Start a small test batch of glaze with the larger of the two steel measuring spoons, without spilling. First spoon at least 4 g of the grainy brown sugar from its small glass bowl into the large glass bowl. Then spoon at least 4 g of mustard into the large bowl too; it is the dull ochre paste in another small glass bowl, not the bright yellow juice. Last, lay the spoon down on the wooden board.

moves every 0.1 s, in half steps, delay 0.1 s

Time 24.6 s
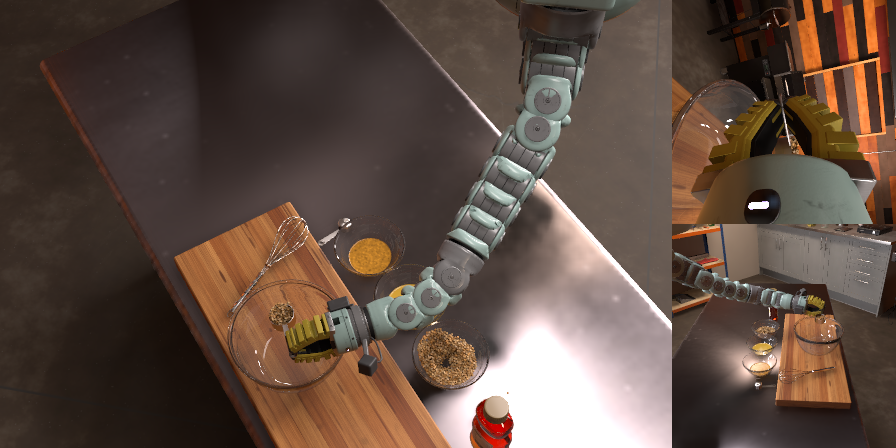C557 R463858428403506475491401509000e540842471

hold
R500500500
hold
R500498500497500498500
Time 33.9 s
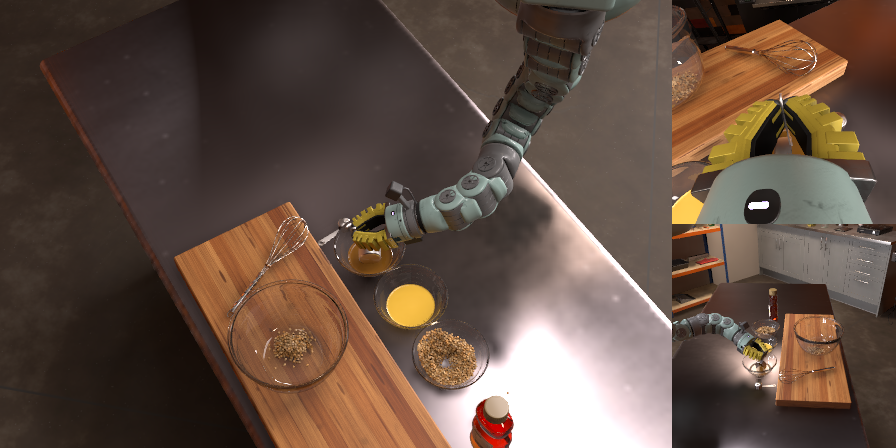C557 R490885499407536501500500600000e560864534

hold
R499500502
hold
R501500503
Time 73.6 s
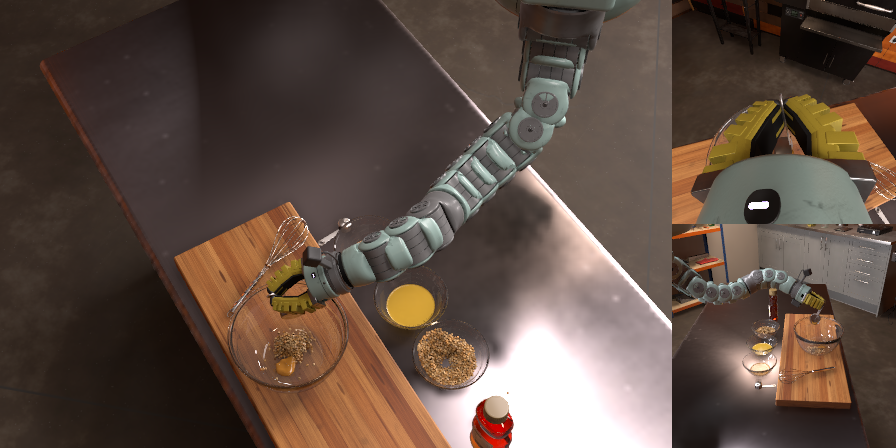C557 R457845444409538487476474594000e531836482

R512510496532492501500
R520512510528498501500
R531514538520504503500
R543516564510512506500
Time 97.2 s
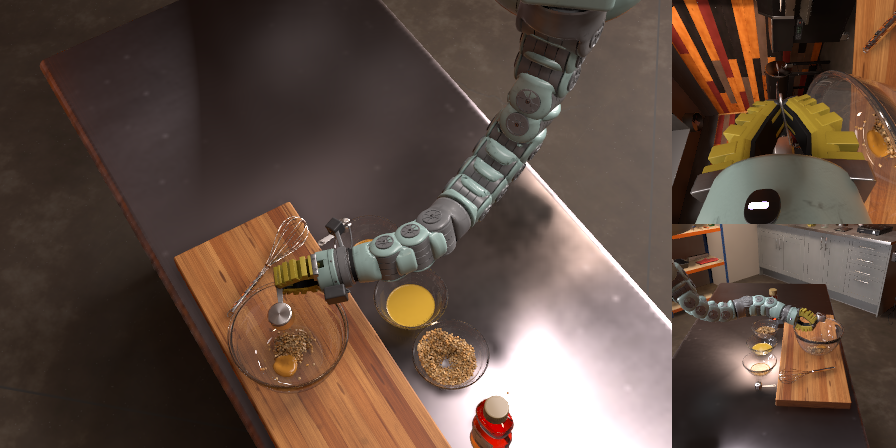C557 R457859460402516490514598516000e538855495

hold
hold
hold
hold
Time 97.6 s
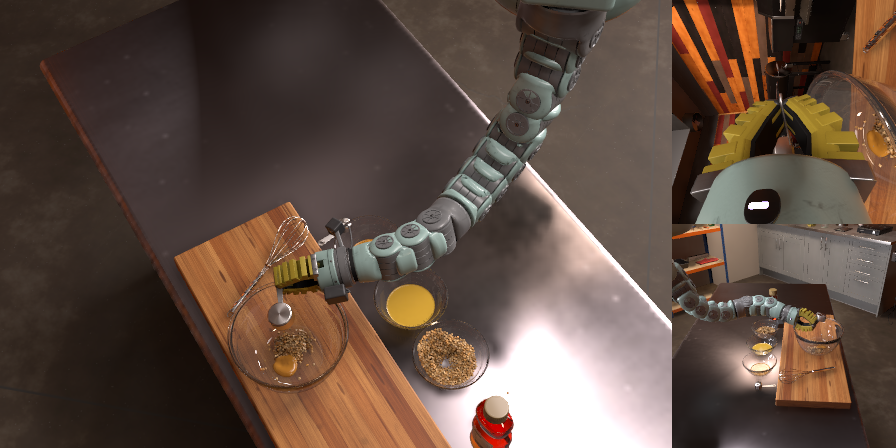C557 R457859460402516490514598516000e538855495

hold
hold
hold
hold
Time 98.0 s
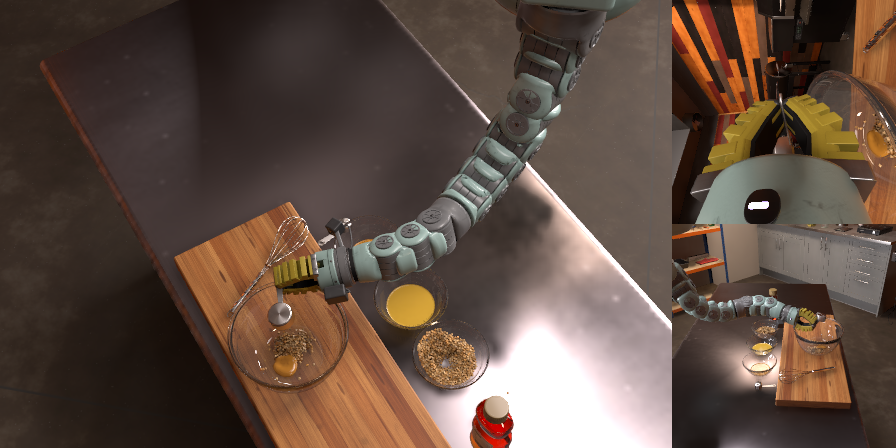C557 R457859460402516490514598516000e538855495

hold
hold
hold
hold
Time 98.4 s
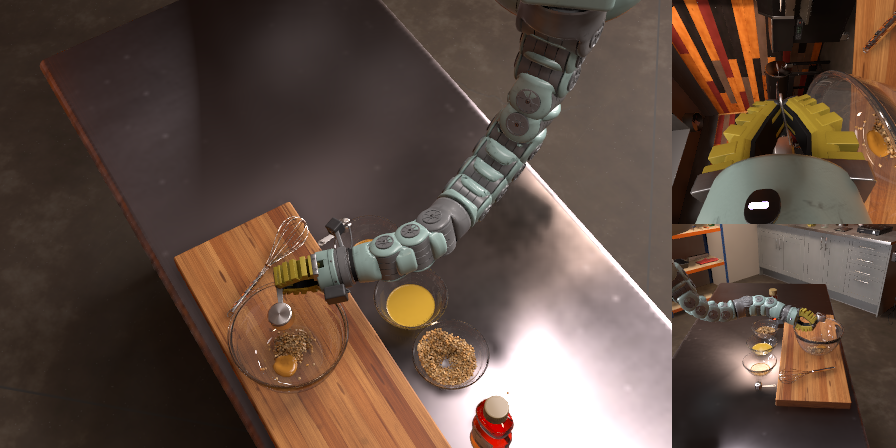C557 R457859460402516490514598516000e538855495

hold
hold
hold
hold
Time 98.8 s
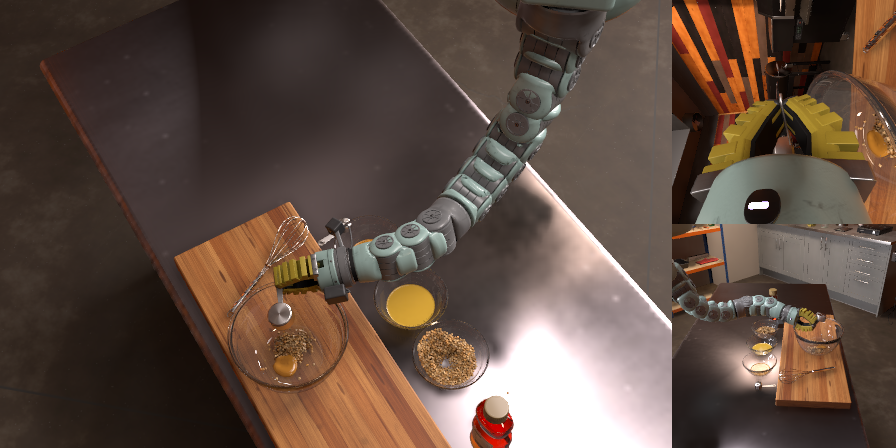C557 R457859460402516490514598516000e538855495

hold
hold
hold
hold
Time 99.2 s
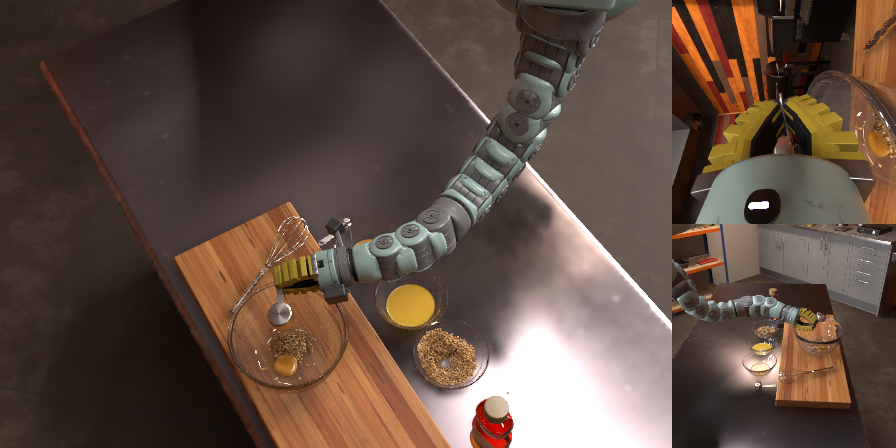C557 R457859460402516490514598516000e538855495

hold
hold
hold
hold
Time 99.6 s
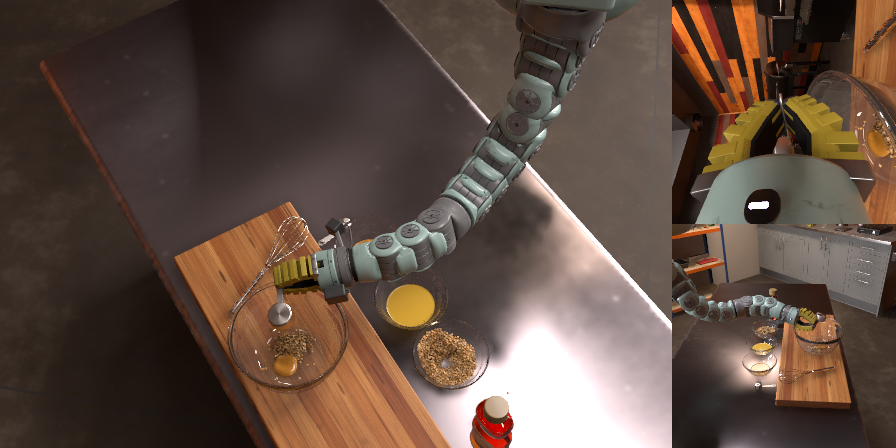C557 R457859460402516490514598516000e538855495

hold
hold
hold
hold
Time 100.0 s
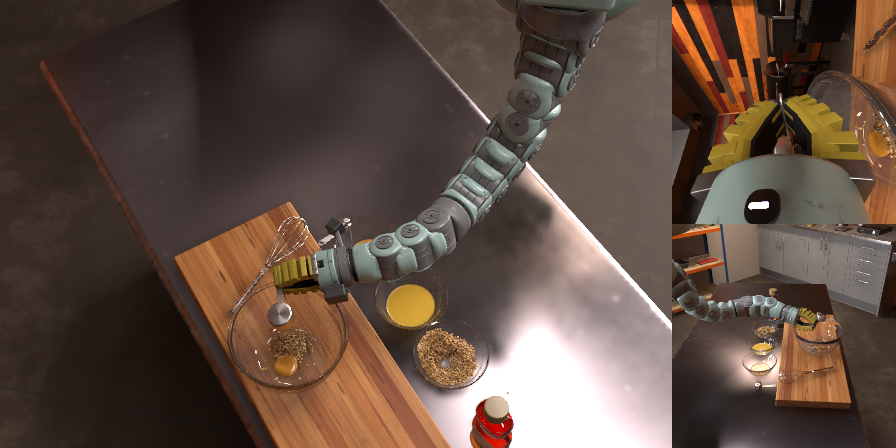C557 R457859460402516490514598516000e538855495

hold
hold
hold
hold
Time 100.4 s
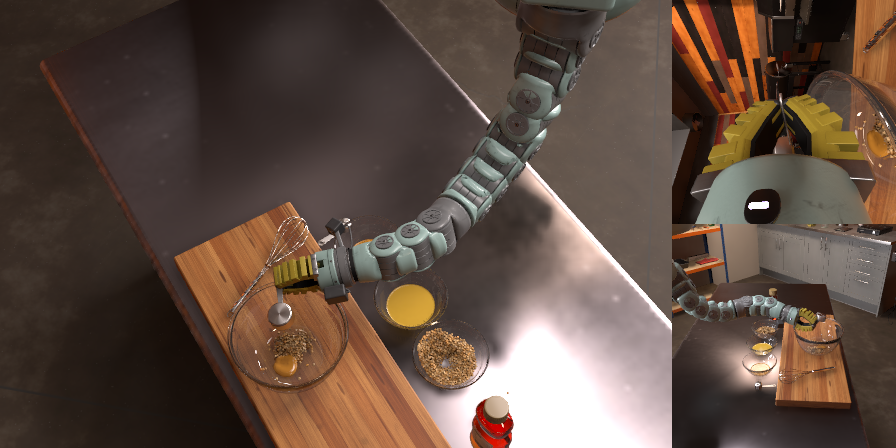C557 R457859460402516490514598516000e538855495

hold
hold
hold
hold
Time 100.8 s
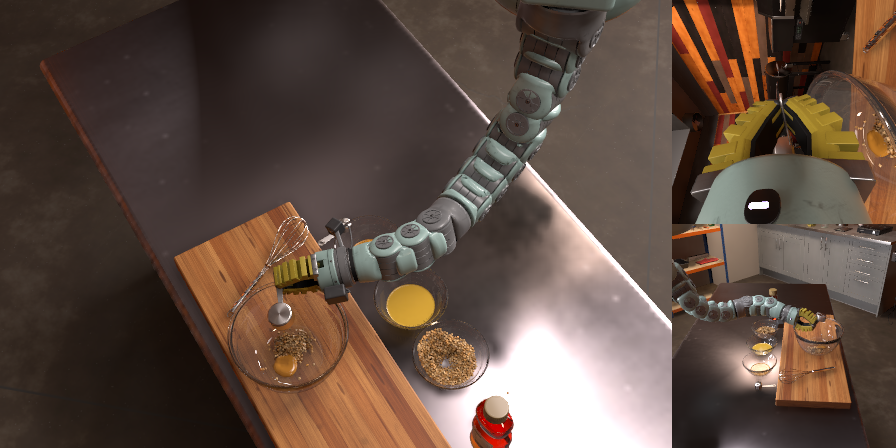C557 R457859460402516490514598516000e538855495

hold
hold
hold
hold
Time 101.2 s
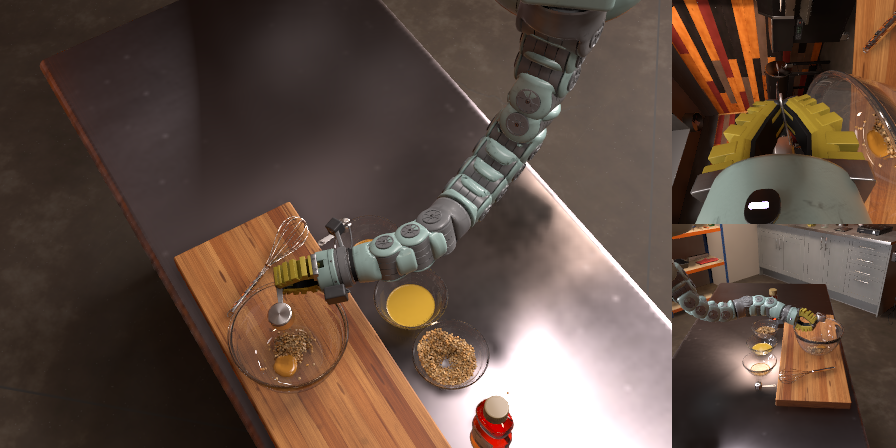C557 R457859460402516490514598516000e538855495

hold
hold
hold
hold
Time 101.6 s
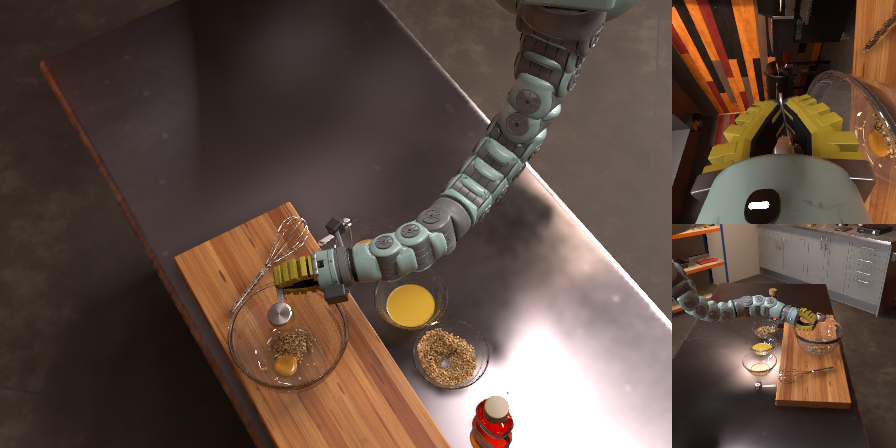C557 R457859460402516490514598516000e538855495

hold
hold
hold
hold
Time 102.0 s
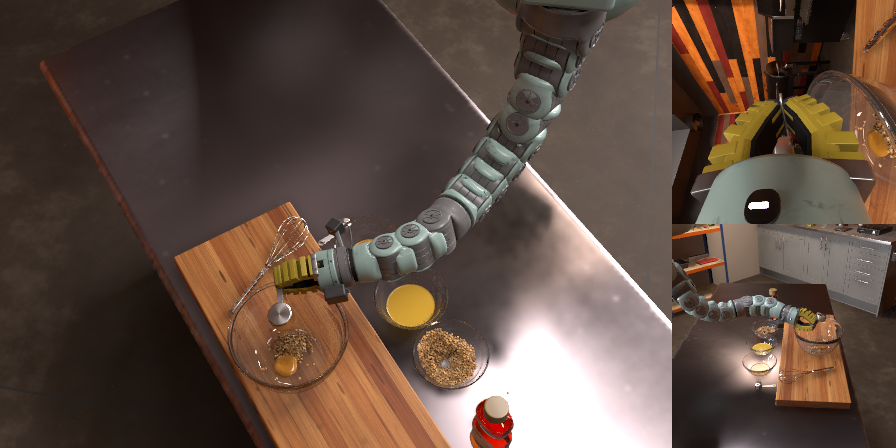C557 R457859460402516490514598516000e538855495

hold
hold
hold
hold
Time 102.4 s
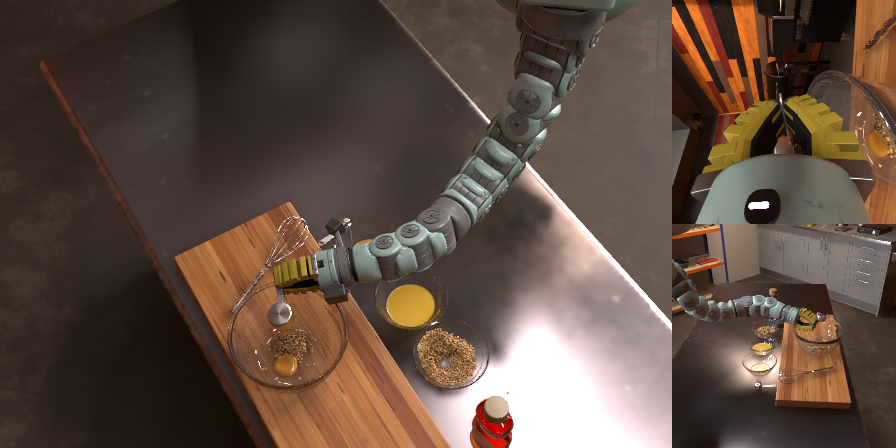C557 R457859460402516490514598516000e538855495

hold
hold
hold
hold
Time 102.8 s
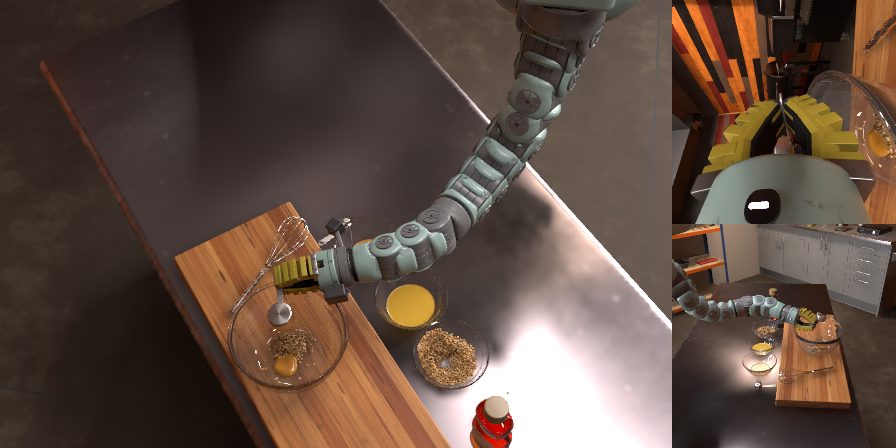C557 R457859460402516490514598516000e538855495

hold
hold
hold
hold
